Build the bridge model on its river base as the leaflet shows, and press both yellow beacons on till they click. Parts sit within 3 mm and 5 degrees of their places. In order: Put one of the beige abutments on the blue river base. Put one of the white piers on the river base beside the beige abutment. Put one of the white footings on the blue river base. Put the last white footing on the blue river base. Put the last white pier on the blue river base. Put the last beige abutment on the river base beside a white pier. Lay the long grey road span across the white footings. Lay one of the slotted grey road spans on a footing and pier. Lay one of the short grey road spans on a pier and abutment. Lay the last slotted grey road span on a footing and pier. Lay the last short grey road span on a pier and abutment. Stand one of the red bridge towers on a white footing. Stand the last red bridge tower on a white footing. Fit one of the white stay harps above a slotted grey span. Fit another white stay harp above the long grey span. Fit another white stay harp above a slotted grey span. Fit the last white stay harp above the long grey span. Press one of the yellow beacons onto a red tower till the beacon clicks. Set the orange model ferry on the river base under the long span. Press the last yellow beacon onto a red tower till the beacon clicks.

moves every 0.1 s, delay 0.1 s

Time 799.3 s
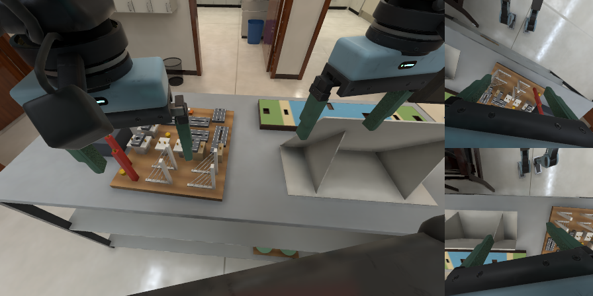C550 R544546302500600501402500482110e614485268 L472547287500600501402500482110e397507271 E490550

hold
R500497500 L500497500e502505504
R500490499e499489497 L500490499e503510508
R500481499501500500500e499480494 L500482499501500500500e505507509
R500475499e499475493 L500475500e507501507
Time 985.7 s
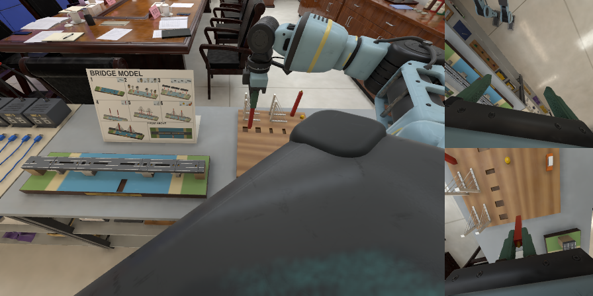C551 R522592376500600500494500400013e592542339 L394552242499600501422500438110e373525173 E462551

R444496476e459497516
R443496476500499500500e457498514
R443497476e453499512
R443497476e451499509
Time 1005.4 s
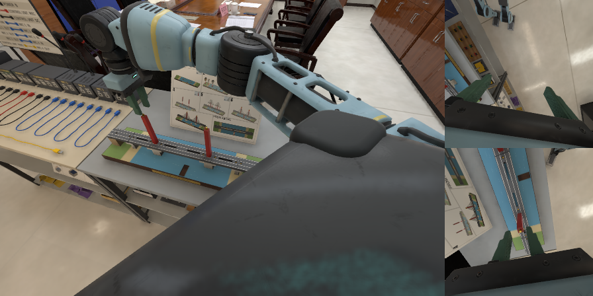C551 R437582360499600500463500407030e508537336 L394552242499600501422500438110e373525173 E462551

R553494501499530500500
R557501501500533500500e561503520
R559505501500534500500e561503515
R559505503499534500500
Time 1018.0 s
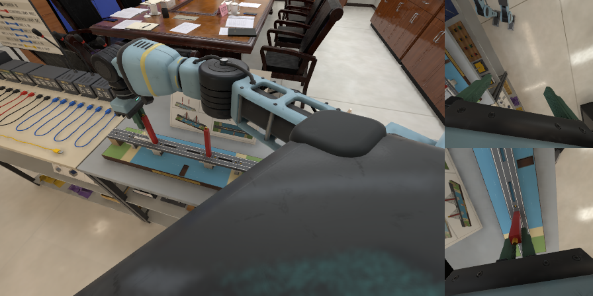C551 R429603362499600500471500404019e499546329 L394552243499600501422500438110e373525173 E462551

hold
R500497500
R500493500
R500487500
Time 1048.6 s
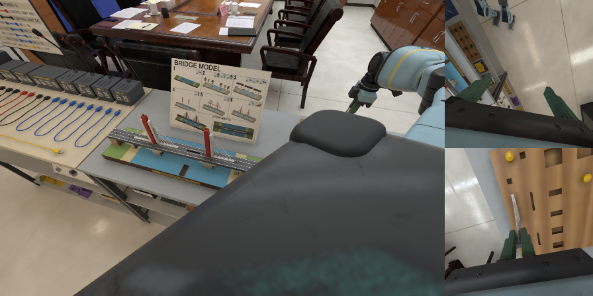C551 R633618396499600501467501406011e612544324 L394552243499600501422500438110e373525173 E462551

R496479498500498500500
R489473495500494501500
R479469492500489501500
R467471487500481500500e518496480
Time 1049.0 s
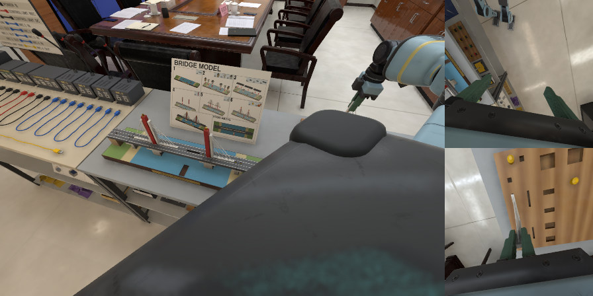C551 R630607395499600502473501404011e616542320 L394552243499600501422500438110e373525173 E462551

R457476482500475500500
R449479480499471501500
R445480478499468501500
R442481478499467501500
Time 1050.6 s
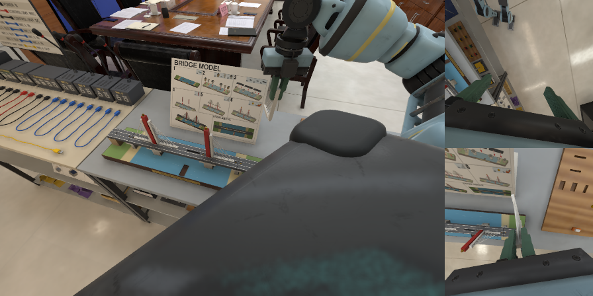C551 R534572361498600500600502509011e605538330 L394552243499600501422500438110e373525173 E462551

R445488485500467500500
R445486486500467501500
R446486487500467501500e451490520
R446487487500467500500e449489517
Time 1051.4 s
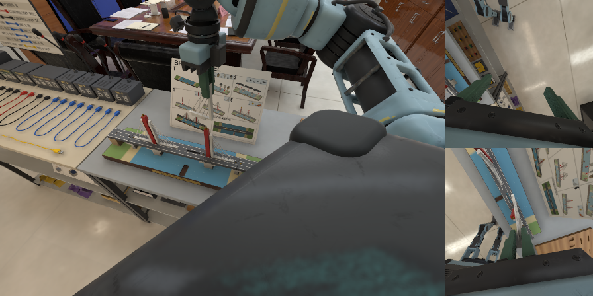C551 R486563349500600499544501590011e563530348 L394552243499600501422500438110e373525173 E462551

R482550497500489501500
R495559499500496501500
R500555500500499501500
R501544500e504517501
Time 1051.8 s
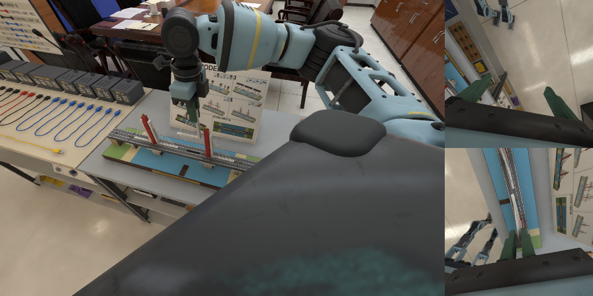C551 R478584347499600500528500596011e554538349 L394553243499600501422500438110e373525173 E462551

R501532499e502510500
R501521500
R500513500
R501510500
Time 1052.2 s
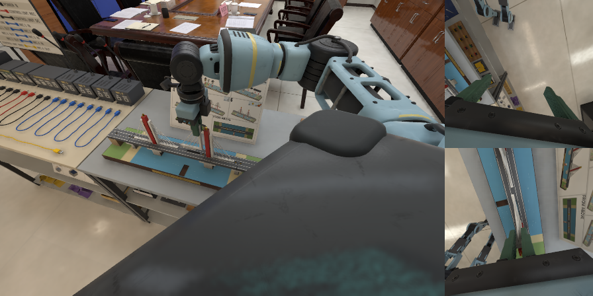C551 R478597348499600500528500596011e556543349 L394552243499600501422500438110e373525173 E462551

hold
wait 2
R501500500
R502501499
R504502499
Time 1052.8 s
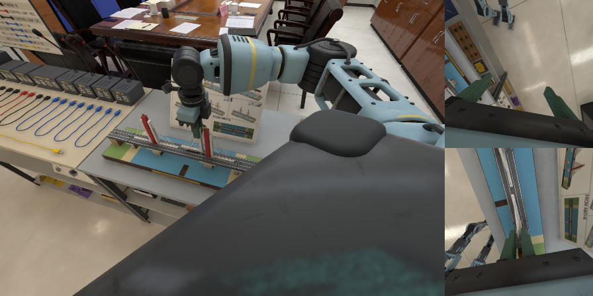C551 R479598348499600500528501596011e556544349 L394552243499600501422500438110e373525173 E462551

R504502499
R504502499501500499500
R503501499
R502502499
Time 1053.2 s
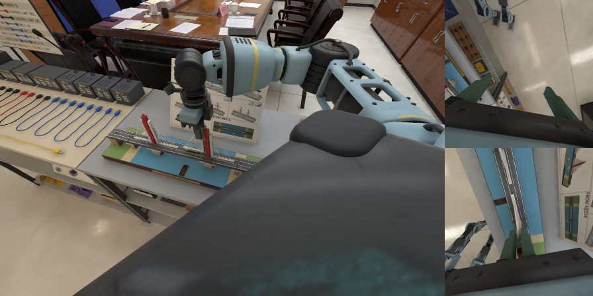C551 R480599347499600500529500596011e557545349 L394552243499600501422500438110e373525173 E462551

R501503500
R500504500
R500504500
R500505499
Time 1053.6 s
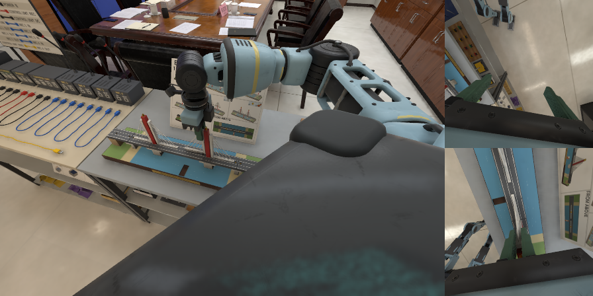C551 R481601347500600501529499596011e558545349 L394552243499600501422500438110e373525173 E462551

R500505500
R500504500
R500504500
R500503500
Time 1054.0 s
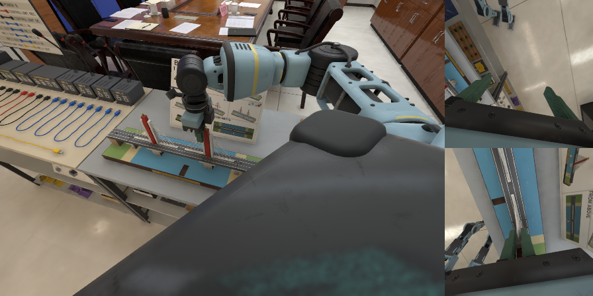C551 R481603347500600501529499596011e558546349 L394552243499600501422500438110e373525173 E462551

hold
hold
R500501500500500500523
hold
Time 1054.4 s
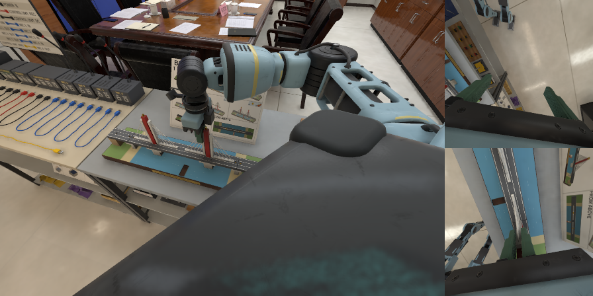C551 R481603347500600501529499596011e558547349 L394552243499600501422500438110e373525173 E462551

hold
hold
R500498500
R500494500
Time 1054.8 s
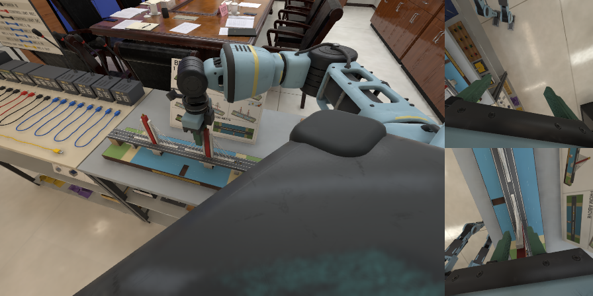C551 R481603347500600501529499596034e558547349 L394552243499600501422500438110e373525173 E462551

R500489500
R500483500
R501477500500501500500
R502468500500502500500
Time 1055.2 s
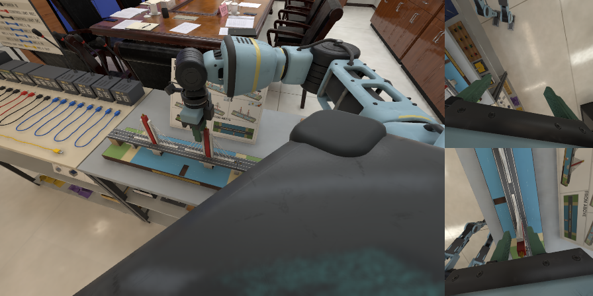C551 R481597347499600501529499596034e558545349 L394552243499600501422500438110e373525173 E462551

R508464500500505500500
R524468500500514500500e522484498
R539480500500523500500e537489495
R549494500500529500500e548498490
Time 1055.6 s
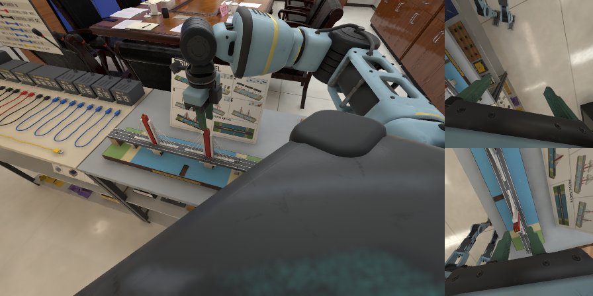C551 R488583347499600501543499590034e563538348 L394552242499600501422500438110e374525173 E462551

R553505500500531500500e551502486
R554512499500532499500
R553515499499532499500
R552512500500532500500
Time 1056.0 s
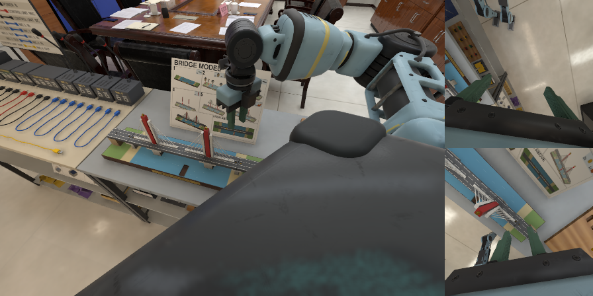C551 R512586346500600501580499560034e585539342 L394552242499600501422500438110e373525173 E462551

R554514499500532500500
R554515499500532500500
R553515499500532500500
R553515499500532499500
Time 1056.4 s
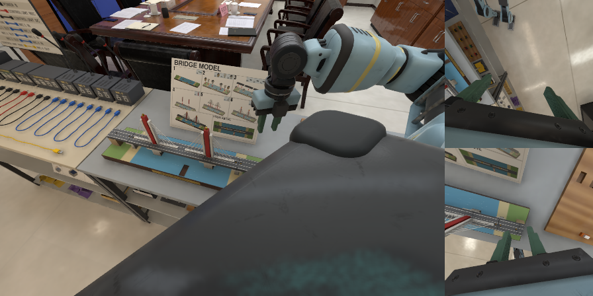C551 R535592346499600501599500515034e607541329 L394552242499600501422500438110e373525173 E462551

R553516500500532500500
R553516500500532500500
R553516499501531500500e527498455
R552517499501531500500
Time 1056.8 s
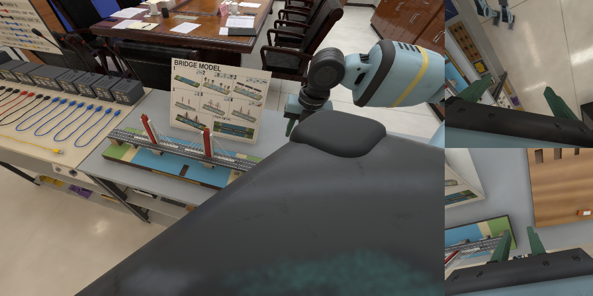C551 R559599347500600501594500466034e624539310 L394552242499600501422500438110e373525173 E462551

R552518500500532500500
R553519499499532500500
R553518500500532500500e511498465
R553519500501532500500e508501468
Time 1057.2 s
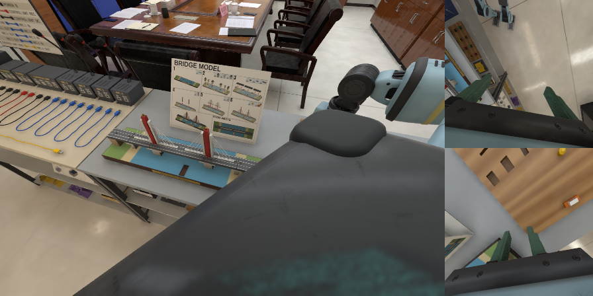C551 R582608347500600501567501425034e632538292 L394552243499600501422500438110e373525173 E462551

R553520500501532500500e506501473
R553519499500532500500e504500478
R553520499500532500500e503502483
R553521500500531500500e502504487
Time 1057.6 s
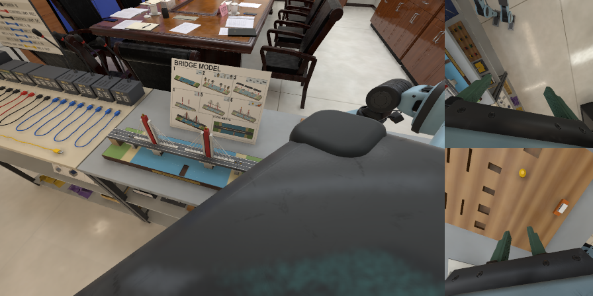C551 R606616346500600501523501403034e635538279 L394552242499600501422500438110e373525173 E462551

R551520500500530500500e501505491
R544521499500526500500e500507497
R534520500501521500500e500507499
R524517500501514499500e500506502
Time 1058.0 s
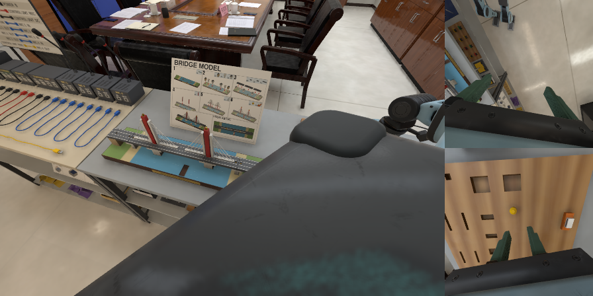C551 R627625346499600502480501402034e636540275 L394552242499600501422500438110e373525173 E462551

R515514500500508499500
R508510501500505500500
R504507500500503500500
R502503500
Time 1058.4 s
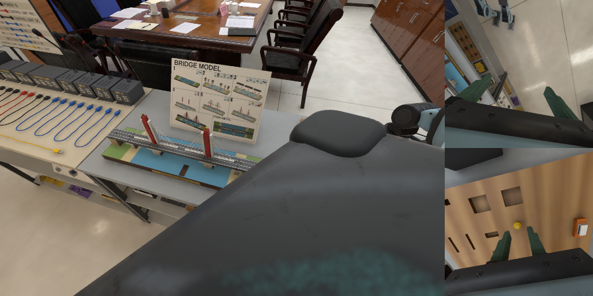C551 R633631346500600502468502405034e636542276 L394552242499600501422500438110e373525173 E462551

hold
hold
R502503500499501500500
R503507501
R502511501
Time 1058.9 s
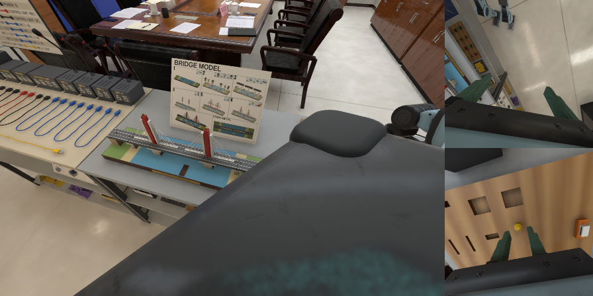C551 R634632346500600501467501406034e636543277 L394552243499600501422500438110e373525173 E462551

R500513500
R500512500
R500509500
R500506500
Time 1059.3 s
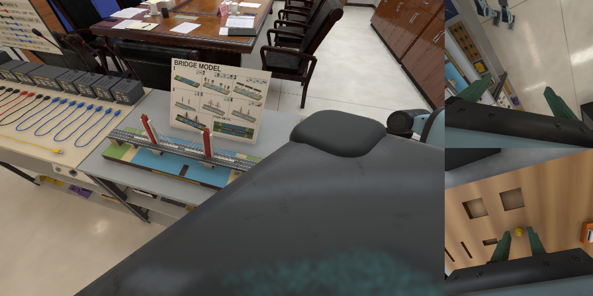C551 R634638347500600501467501406034e635544279 L394552242499600501422500438110e373525173 E462551

R500504500
hold
hold
R500500500
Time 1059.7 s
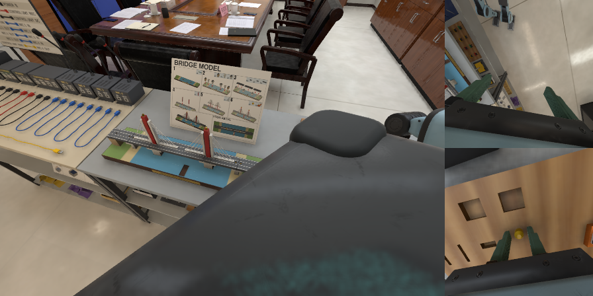C551 R634639347500600501467501406034e635545280 L394552242499600501422500438110e373525173 E462551

hold
R500500500500501499466
hold
R500500500500500500500
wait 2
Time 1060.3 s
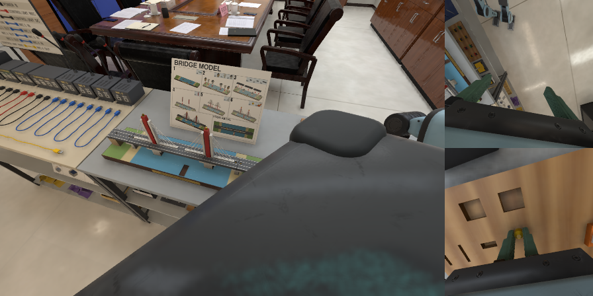C551 R634639347500600501466501406017e635544280 L394552242499600501422500438110e373525173 E462551

hold
R500496500
R499490500e501500495
R498484500
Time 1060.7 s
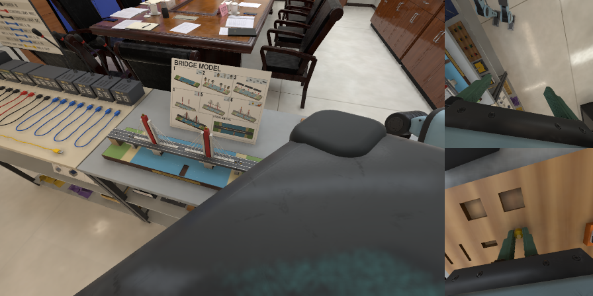C551 R634638347500600501466501406017e635544280 L394552242499600501422500438110e373525173 E462551

R495479501
R488474501
R477470502
R461472503e500493499
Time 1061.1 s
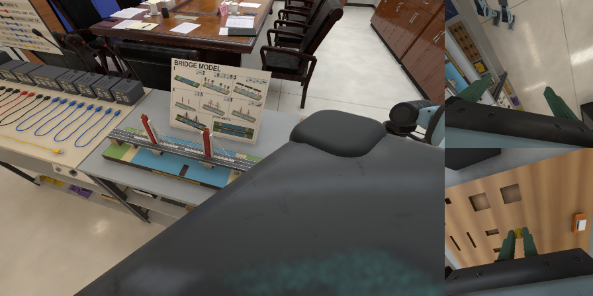C551 R630628347500600501466501406017e636542277 L394552243499600501422500438110e373525173 E462551

R446477504e499497507
R439481505500499500500e498498515
R438482505e497499520
R438483505e494501528
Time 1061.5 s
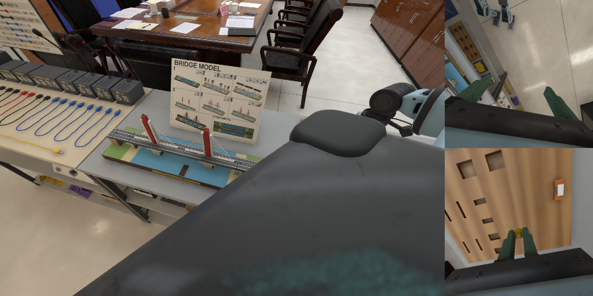C551 R606618349501600502467502406017e635539280 L394552243499600501422500438110e373525173 E462551

R438483505e492502532
R438483505500499501500e489504536
R438484505
R438484505
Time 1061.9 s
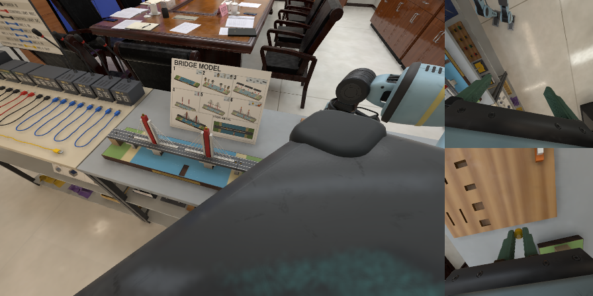C551 R579610351500600502468502405017e632540293 L394552243499600501422500438110e373525173 E462551

R438485505
R438485505499499500500
R438485505
R438485505
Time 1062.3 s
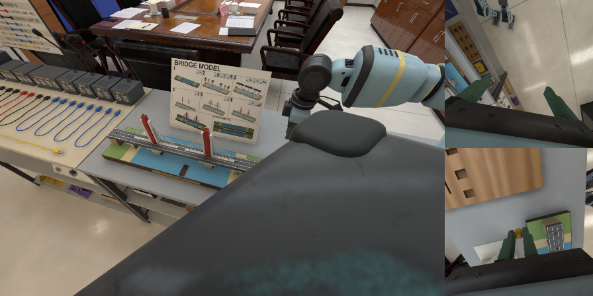C551 R551603353500600501468501405017e621541314 L394552243499600501422500438110e373525173 E462551

R438485505501500500500
R437486505e451497541
R437487505e447494537
R438487505500499500500e444494532
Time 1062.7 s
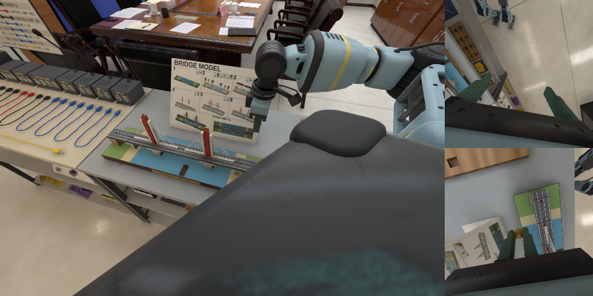C551 R523597355500600501468501405017e600541334 L394552243499600501422500438110e373525173 E462551

R438487505e442495527
R437487505e442494521
R437488505e440494516
R436488505501499501500e438494511
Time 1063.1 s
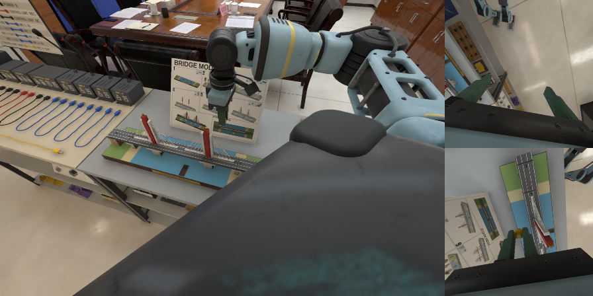C551 R495591357500600501469501405017e574538346 L394552243499600501422500438110e373525173 E462551

R436488505e438494506
R436488506e437493500
R437489506
R437489506
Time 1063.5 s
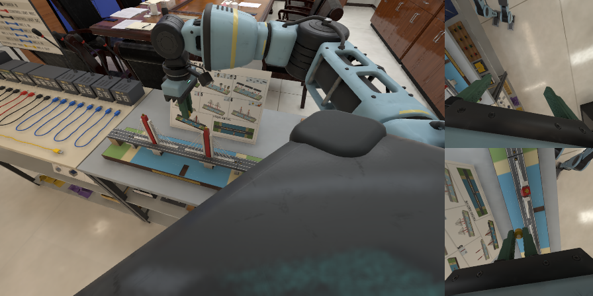C551 R467586358500600500470500405017e546536348 L394552243499600501422500438110e373525173 E462551

R438491505
R445494505501499501500
R455498505
R469503504
